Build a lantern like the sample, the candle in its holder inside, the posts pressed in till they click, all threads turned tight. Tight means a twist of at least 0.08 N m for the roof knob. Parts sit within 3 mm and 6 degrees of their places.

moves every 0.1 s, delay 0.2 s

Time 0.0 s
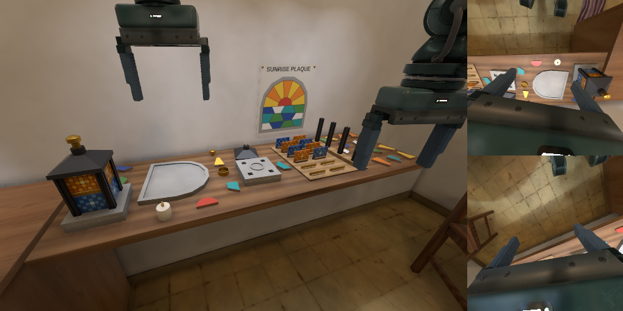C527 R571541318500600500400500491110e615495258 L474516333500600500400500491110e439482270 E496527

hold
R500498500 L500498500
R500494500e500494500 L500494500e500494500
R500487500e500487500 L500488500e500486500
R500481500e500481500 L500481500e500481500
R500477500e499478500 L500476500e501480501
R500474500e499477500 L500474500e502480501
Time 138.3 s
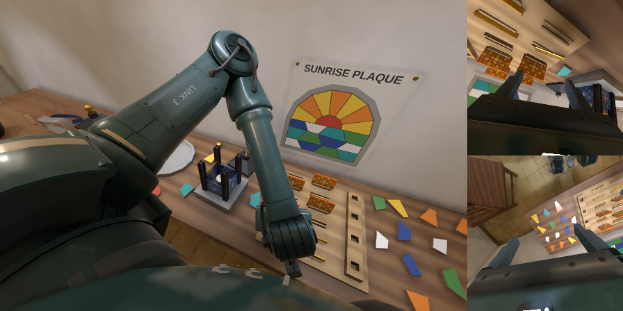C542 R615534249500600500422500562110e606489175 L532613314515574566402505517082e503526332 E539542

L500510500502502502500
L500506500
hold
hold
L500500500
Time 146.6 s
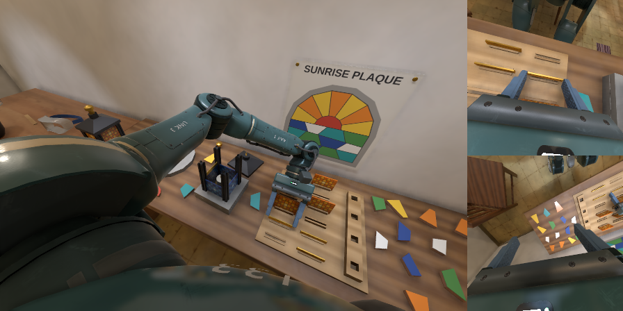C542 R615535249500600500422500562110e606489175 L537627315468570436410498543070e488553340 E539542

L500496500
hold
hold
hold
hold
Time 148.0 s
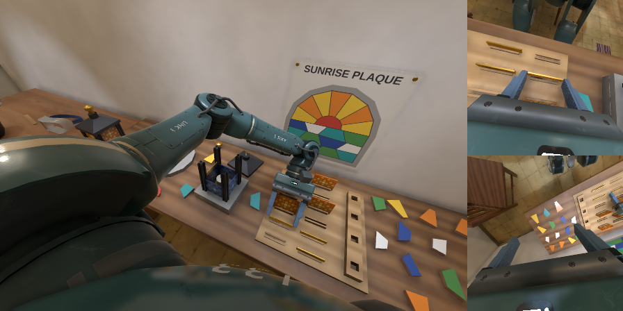C542 R615535249500600500422500562110e606489175 L537625314468570436410498543070e488553340 E539542

hold
hold
L500501500
L500502500
L499502499
hold
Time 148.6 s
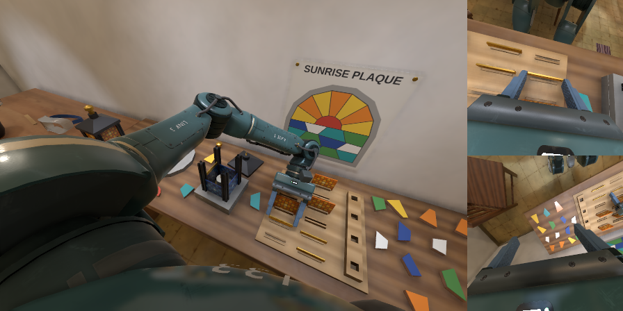C542 R615535249500600500422500562110e606489175 L537626315468570436410498543070e488553340 E539542

L500501500
hold
hold
hold
hold
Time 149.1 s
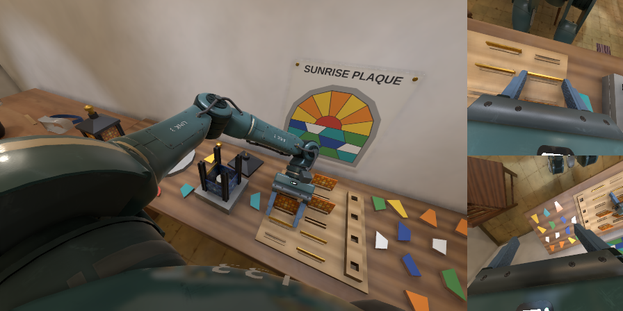C542 R615535249500600500422500562110e606489175 L537626314468570436410498543070e488553340 E539542

hold
hold
hold
L500502500
L500504500
L500506500
L500500500500500500500
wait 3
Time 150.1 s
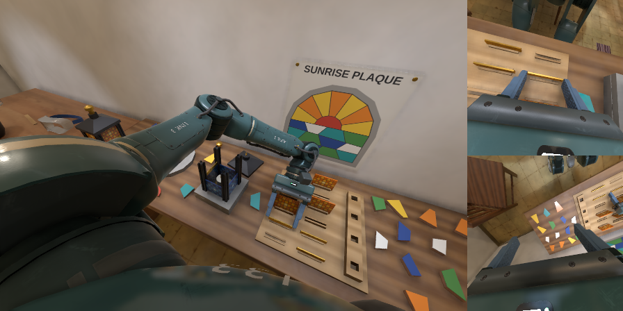C542 R615535249500600500422500562110e606489175 L537626314468570436410498543070e488553340 E539542

hold
hold
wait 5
L500498501499501499500
L500497501
L500497500
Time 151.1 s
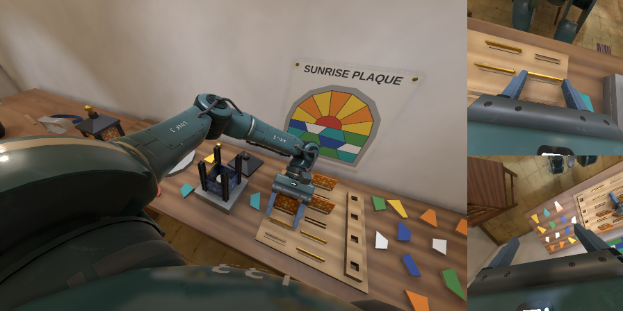C542 R615535249500600500422500562110e606489175 L537626314468570436410499544070e488553340 E539542

hold
hold
hold
hold
L500501501500499501500
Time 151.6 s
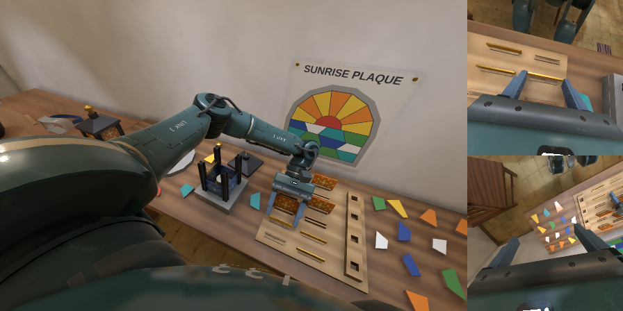C542 R615535249500600500422500562110e606489175 L537625314468570436410499544070e488553340 E539542

L501502502
hold
hold
hold
hold
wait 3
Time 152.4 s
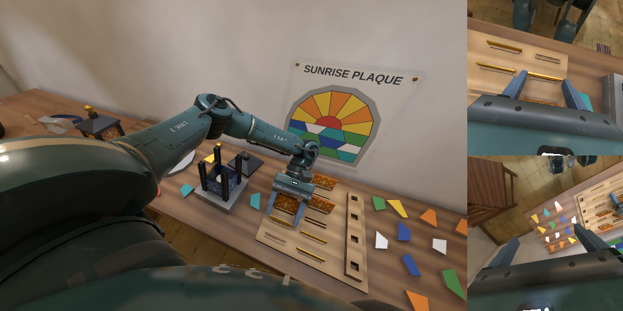C542 R615535249500600500422500562110e606489175 L537626315468570436410498543070e488553340 E539542

hold
hold
L500502500
L500505500
L500500500
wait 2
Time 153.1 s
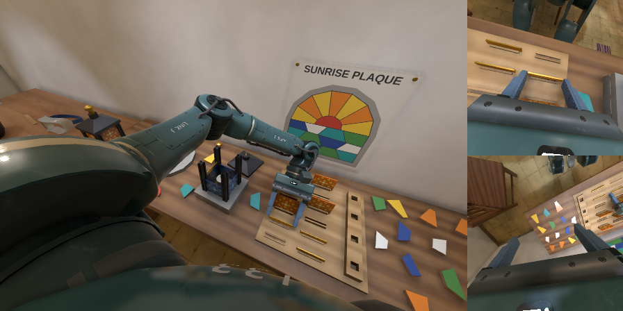C542 R615535249500600500422500562110e606489175 L537626315468570436410498543070e488553340 E539542

hold
hold
hold
hold
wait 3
L500498501
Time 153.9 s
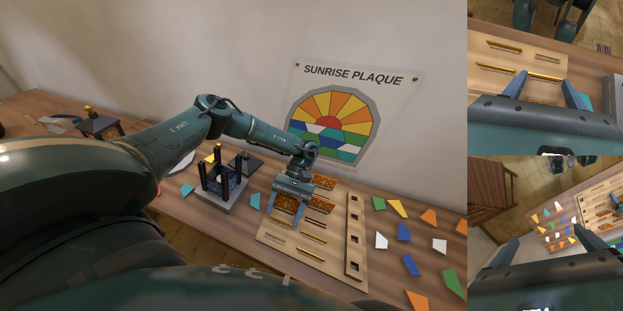C542 R615535249500600500422500562110e606489175 L537626315468570436410498543070e488553340 E539542

L500496501
hold
hold
hold
hold
hold
